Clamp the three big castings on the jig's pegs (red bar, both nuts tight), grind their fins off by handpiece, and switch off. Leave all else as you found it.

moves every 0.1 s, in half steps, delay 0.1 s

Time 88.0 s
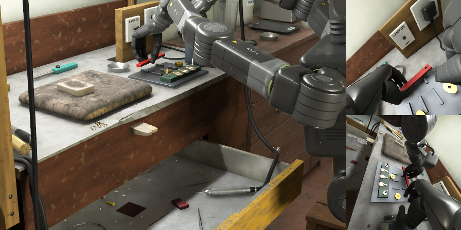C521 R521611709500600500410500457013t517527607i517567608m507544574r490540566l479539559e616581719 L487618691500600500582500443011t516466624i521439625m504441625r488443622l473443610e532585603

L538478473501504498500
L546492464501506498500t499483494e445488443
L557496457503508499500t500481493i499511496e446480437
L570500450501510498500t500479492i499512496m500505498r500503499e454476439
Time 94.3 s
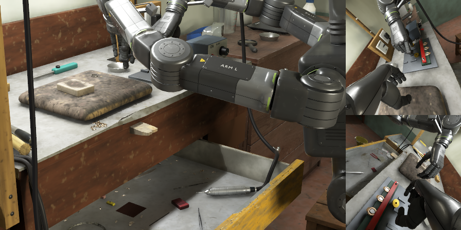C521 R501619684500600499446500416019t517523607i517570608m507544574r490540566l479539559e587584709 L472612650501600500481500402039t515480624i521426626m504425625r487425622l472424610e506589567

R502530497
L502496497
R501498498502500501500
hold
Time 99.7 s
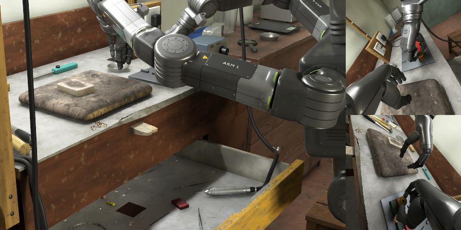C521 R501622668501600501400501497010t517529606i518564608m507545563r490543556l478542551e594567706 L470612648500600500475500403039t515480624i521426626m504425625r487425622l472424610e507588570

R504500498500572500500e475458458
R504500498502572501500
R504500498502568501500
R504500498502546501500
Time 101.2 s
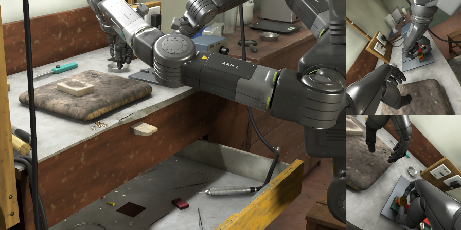C521 R502623667502600501418501557016t517525607i518568608m507545563r490543556l478541551e587557695 L470612648500600500475500403039t515480624i521426626m504425625r487425622l472424610e507588569

Ri499502500m500500506r500498507l501498506
Rm500500506r500500504
Rm500500505r500500504l500500503
Rr500500502l500500502
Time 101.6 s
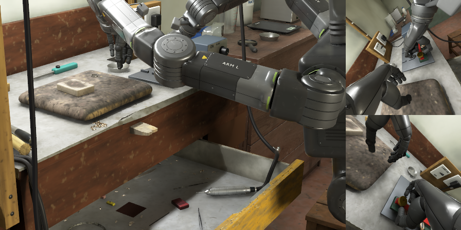C521 R502623667502600501418501557020t517522606i517571608m507544571r490541562l478539557e587557695 L470612648500600500475500403039t515480624i521426626m504425625r487425622l472424610e507588569

R502484504m500500502r500500502
R504456509e512488500
R508446530500488500500r500499501l501500501e533492519
R515462562497464501500r500499501e558516552
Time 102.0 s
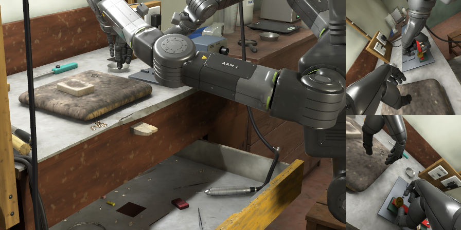C521 R502618669502600501417501556020t517522606i517571608m507544574r490541565l478539559e589556695 L470612648500600500475500403039t515480624i521426626m504425625r487425622l472424610e507588569

R523488594497446501500e576544576
R528500613497440501500
R528502617499438502500r500500501
R527500614499436502500
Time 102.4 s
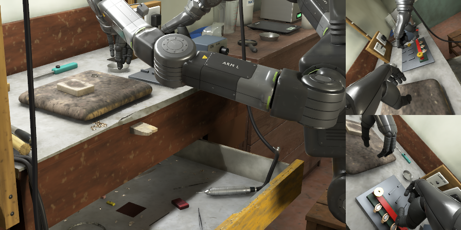C521 R506615687501600500403501524020t517522606i517571608m507544574r490540565l479539559e602562707 L470612649500600500475500403039t515480624i521426626m504425625r487425622l472424610e507588569

R523510596499444502500
R516524564500462500500
R508540534500480500500e507528511
R505548512
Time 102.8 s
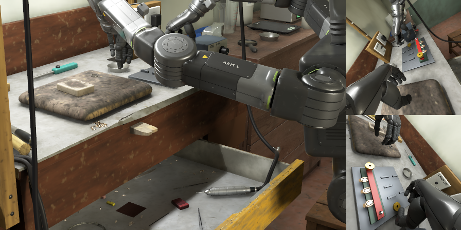C521 R510619705500600499400500492020t517522606i517571608m507544574r490540566l479539559e611575716 L470612649500600500475500403039t515480624i521426626m504425625r487425622l472424610e507588569

R503544502
hold
R501504498
hold
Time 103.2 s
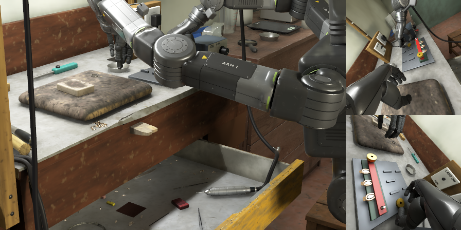C521 R510626706500600499401500490020t517522606i517571608m507544574r490540566l479539559e612578718 L470612649500600500475500403039t515480624i521426626m504425625r487425622l472424610e507588569

hold
R501508498502500501500
R501518498
R502524497
R500520496
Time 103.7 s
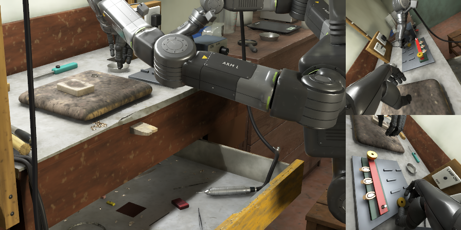C521 R510629706500600499400500490020t517522606i517571608m507544574r490540566l479539559e612579718 L470612648500600500475500403039t515480624i521426626m504425625r487425622l472424610e507588569

R502512497
hold
hold
hold
hold
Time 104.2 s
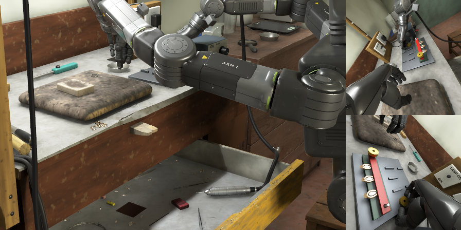C521 R510631706500600499400500490020t517522606i517571608m507544574r490540566l479539559e612580718 L470612649500600500475500403039t515480624i521426626m504425625r487425622l472424610e507588569

hold
R499496497
hold
hold
R500498496
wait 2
Rt501505500i501495500
hold
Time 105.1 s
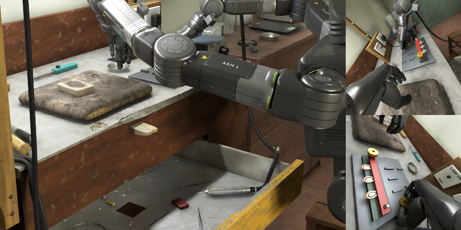C521 R510631706500600499400500490020t517522606i517571608m507544574r490540566l479539559e612580718 L470612649500600500475500403039t515480624i521426626m504425625r487425622l472424610e507588569

Rt500504500i500495500
Rt500502500i501495500
Ri501495500
Rt500500499i501498498r500500499
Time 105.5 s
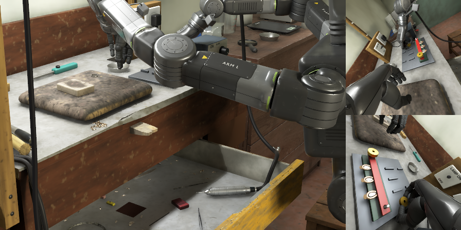C521 R510631706500600499400500490012t517527607i518565608m507544574r490540566l479539559e612580718 L470612649500600500475500403039t515480624i521426626m504425625r487425622l472424610e507588569

Rt500503498i500496497m500500497r500500497l500500498
Rt500507497i500494496
Rt500506498m500500497r500500497l501500497
Rt501507498i502492498m500500497r500500497
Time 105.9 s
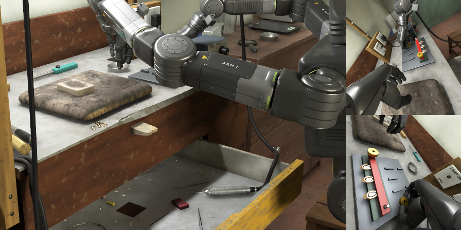C521 R510631706500600499400500490011t517528606i518564607m507544571r490540564l479539557e612580718 L470612649500600500475500403039t515480624i521426626m504425625r487425622l472424610e507588569

Rt501504498i501494498m500500497l501501498
Rt500502499i500496499m500500497r500500497l500500498
Ri500496499m500500497l500500498
R501492498m500500497r500501497l500500498
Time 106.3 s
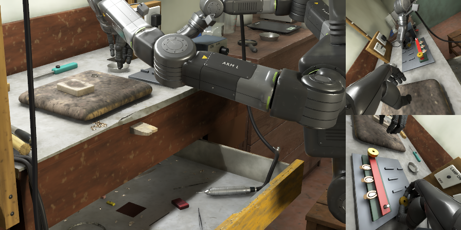C521 R510631706500600499400500490011t518528607i518564608m507544567r490540560l479540555e612580718 L470612649500600500475500403039t515480624i521426626m504425625r487425622l472424610e507588569

R501470498l500501499
R502444497
R508430491503500499500e500470491
R518432480503498499500
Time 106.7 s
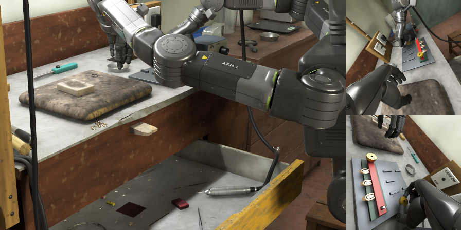C521 R510624706500600499400500490011t517528607i517564608m507544565r490541558l478540553e612579718 L470612649500600500475500403039t515480624i521426626m504425625r487425622l472424610e507588569

R539456460500492500500
R554482446500486500500
R550506453500488500500
R532514468500492500500t501503498i501494498r500501499l500501499
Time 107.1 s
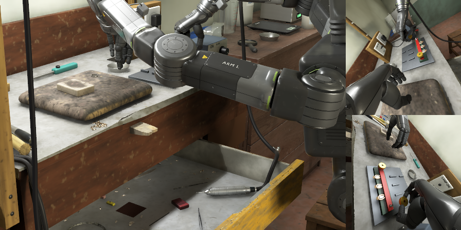C521 R519618698500600500401500483011t517528607i517564608m507544565r490541558l478541553e619576718 L470612649500600500475500403039t515480624i521426626m504425625r487425622l472424610e507588569

R514512483t501504498m500501499
Rt501502498i501495498
Rt500502498
Rm500500501
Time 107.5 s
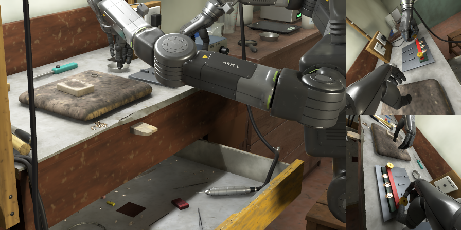C521 R521620696500600500402500482011t518528607i518564608m507545564r490542557l478541552e620577719 L470612649500600500475500403039t515480624i521426626m504425625r487425622l472424610e507588569

hold
R504500498502500501500
R504504498505500503500
R504506498
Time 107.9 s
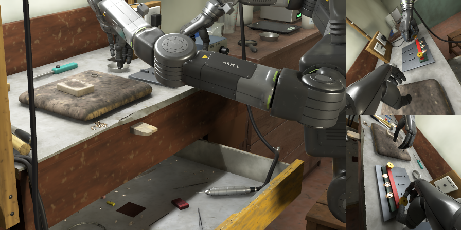C521 R521620696499600501402500482011t518528607i518564608m507545565r490542557l478541552e620577719 L470612649500600500475500403039t515480624i521426626m504425625r487425622l472424610e507588569

R501506498502500504500
R501508498
R501512498e498498499
R502510497
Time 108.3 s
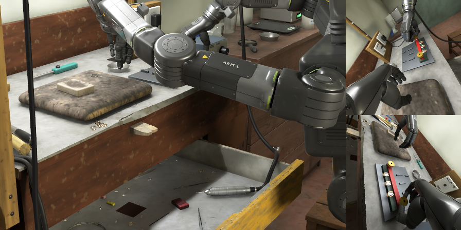C521 R521622696498600502402498482011t518528607i518564608m507545565r490542557l478541552e621578719 L470612648500600500475500403039t515480624i521426626m504425625r487425622l472424610e507588569

R502504497
hold
hold
R501500498500528500500t500503499i501494498m500500499
R502500497500558500500t500504498i501493497m500500498r500501499
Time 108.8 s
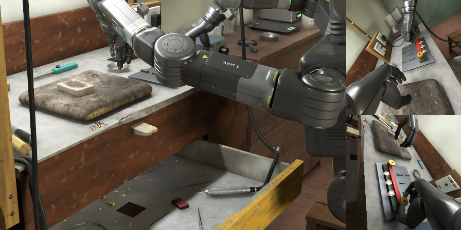C521 R521623696498600502401498483011t518528606i518564608m507545565r490542557l478541552e621577719 L470612648500600500475500403039t515480624i521426626m504425625r487425622l472424610e507588569

R502498497502576501500l500500499
R502498497502578501500t501505498i501492496
R502498497502576501500t501506498i501491496e464462479
R502498497500572500500
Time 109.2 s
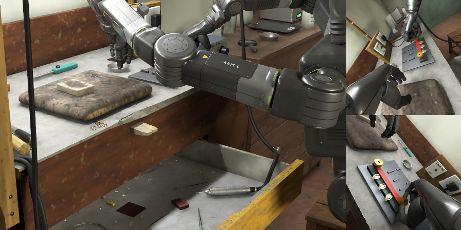C521 R521623696499600503403498526010t517529606i518564608m507545563r490543557l478542551e619573717 L470612648500600500475500403039t515480624i521426626m504425625r487425622l472424610e507588569

R502496497502548501500r499500499
Rt501504498i501493497m500500499
Rt501503498
R501496498500500500500t501500499i501496498
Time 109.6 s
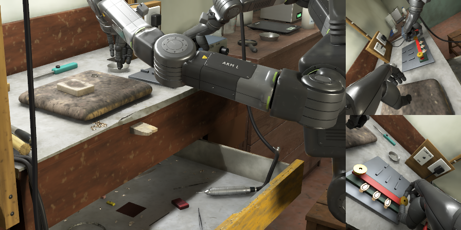C521 R521624696500600504417498556010t517529606i518564608m507545563r490543556l478541551e614568714 L470612648500600500475500403039t515480624i521426626m504425625r487425622l472424610e507588569

Rm500500501r500500501
R502498497i500498499 L513502514
Rt500501500i499500500m500500499r500500499 L536508546
Rt499500500i500501500m500500499r500500499 L557518574
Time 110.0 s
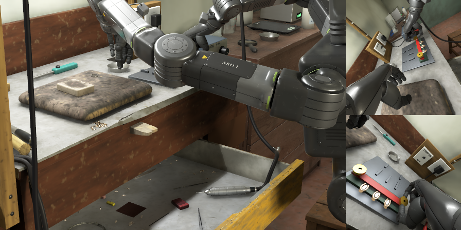C521 R521624696500600503417498556011t518528606i518564608m507545563r490543557l478541551e614568714 L470612649500600500475500403039t515480624i521426626m504425625r487425622l472424610e507588570

Rt500499500i500501500 L564526585
R501496498502500501500t500497500i500502500 L553536572e524514543
R502490497501500505500t500497501i500502500 L537548549502500501500e510520527
R503486495503500511500t499492500i499508499m500499505r500500503l501499503 L520552525
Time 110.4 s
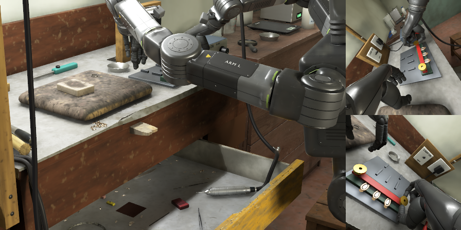C521 R522624696500600504417498556013t517527606i517566608m507545562r490543556l478541551e614568714 L481617665500600499475499403039t515480624i521426626m504425625r487425622l472424610e511590579

R503484495505500512500t498487503i498513501m500499506r500499504 L510546510
R502486497505500512500t497485510i498516509m500500507r500498507l501498504 L505536503
R503486499505500512500t499486515i499517517m499500506l500499504 L503528499
R505490496t502487514i500510514m499500505r500501503 L504518498
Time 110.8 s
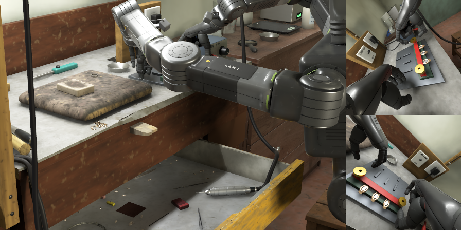C521 R522621696491599506418489556037t515512614i515583615m507544569r490541562l478540555e617568715 L484628669500600500475500403039t515480624i521426626m504426625r487425622l472424610e511596580

R507494492502500504500t503493507m500500504r500500502l500500503 L502512497i500499500
R509498489t501496502i500502501r500500502
R511498488 Li500498500
R514498487t499498500r500499501l501500501e507496500
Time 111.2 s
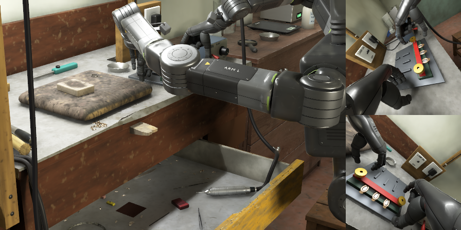C521 R523620695489599508418486556051t517502624i515592625m506544574r490541565l478539559e618568715 L484628669500600502475501403038t515480624i521427625m504426625r487425622l472424610e510596579

R514498487t498499500r500499501e507496500 Li500497501m499499501
R514498487e507496500
R511498488e504498500 Li501496501
R508502491e502502501 Lm500498501
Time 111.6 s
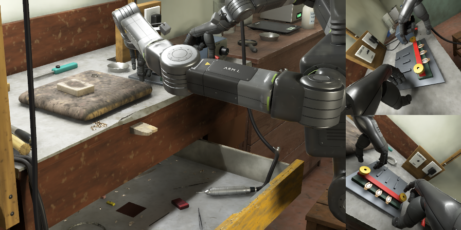C521 R525620693489599508418486556052t515501624i515593625m506544574r490540566l479539559e619568715 L484628669500600502475502403038t515480624i520428625m504427625r487425622l472424610e510596580

R504504493e502500501
R503504495 Li501495501
hold
hold
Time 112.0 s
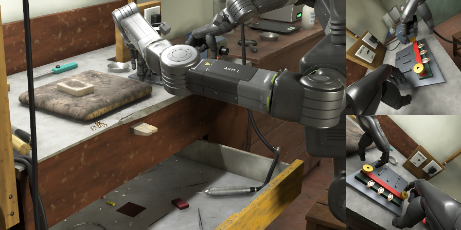C521 R527621692489599508418486556052t515501624i515593625m506544574r490540566l479539559e620568715 L484628669500600502475502403039t515480624i521427625m504426625r487425622l472424610e510596579

Lm499498501
Li501495501
R503498499 Li501494501
R516500500
R531500502 Lm500498501
R535500499 Li500494501
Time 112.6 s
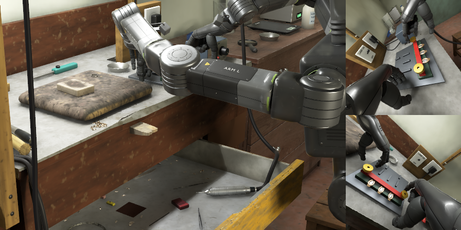C521 R528622692489599508418486556054t515501624i515595625m506544574r490540566l479539559e622569716 L484628669500600502475502403039t515480624i521427625m504426625r487425622l472424610e510596579

R532500493i500495501
R524498482i500492502 Lm500497501
R518496473i501491502 Li500493501
R504496465i502491502
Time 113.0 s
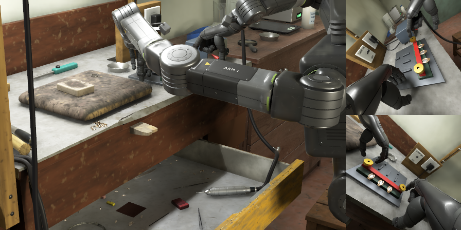C521 R534622691489599508419486557054t515501624i513597624m506544574r490540566l479539559e626570717 L484628669500600502475502403039t515480624i521427625m504426625r487425622l472424610e510596579

R492496466i503493501
R478496469 Li500492501
R472496480i503501500
R472496496i500504500e477488492
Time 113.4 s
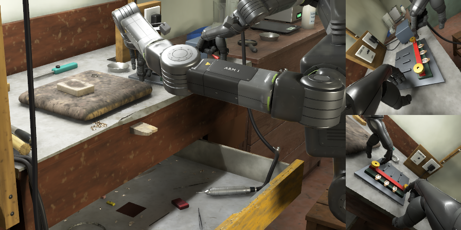C521 R532621685489599508418486556050t515501624i515587626m506544574r490540566l479539559e620567715 L484628669500600502475502403040t515480624i521426625m504425625r487425622l472424610e510596579

R474496508i500506499e487492495
R485498519i499505499
R491500527i498507499 Lm500500501
R503502532i498508499
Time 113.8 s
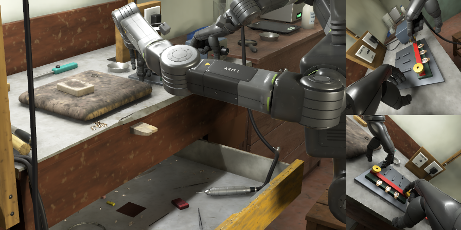C521 R528621686489599508418487556050t515501624i517587626m506544574r490540566l479539559e618566714 L484628669500600502475502403041t515480624i521425626m504424625r487425622l472424610e510597579

R516502532i497508499
R527502525 Li500496500m500501500
R533500512i496497500
R530500496i497494501
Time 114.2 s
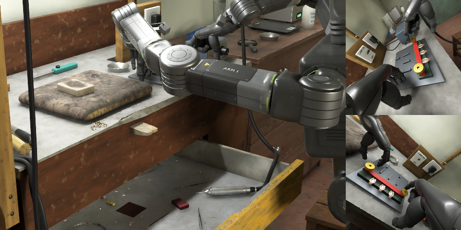C521 R530622692489599508418486556056t515501624i516601624m506544574r490540566l479539559e623569716 L484628669500600502475502403040t515480624i521424626m504426625r487425622l472424610e510596579

R526500483i498492501
R515496474i500493501 Li501496501
R504496468i502493501
R491494467i503494501e477482492
